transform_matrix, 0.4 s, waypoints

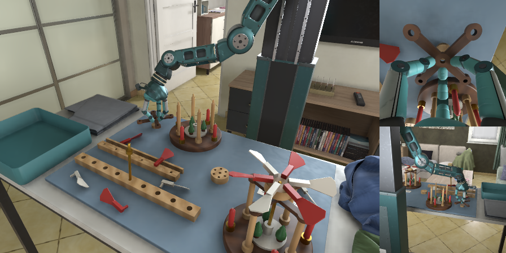R 299 -394 61, 0 0 -100, -87 50 0, 20, tips 0 -24 152, 21 12 152, -5 3 151. Base. Camera 1016 177 566, -74 -43 -52, -51 86 1
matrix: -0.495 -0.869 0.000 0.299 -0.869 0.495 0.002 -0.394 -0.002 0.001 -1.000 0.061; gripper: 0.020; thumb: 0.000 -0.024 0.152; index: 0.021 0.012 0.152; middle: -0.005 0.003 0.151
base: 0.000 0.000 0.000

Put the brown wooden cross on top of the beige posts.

matrix: -0.459 -0.888 0.014 0.303 -0.885 0.459 0.075 -0.346 -0.073 0.022 -0.997 0.154; gripper: 0.004; thumb: 0.000 -0.010 0.145; index: 0.004 0.002 0.143; middle: 0.010 -0.006 0.140
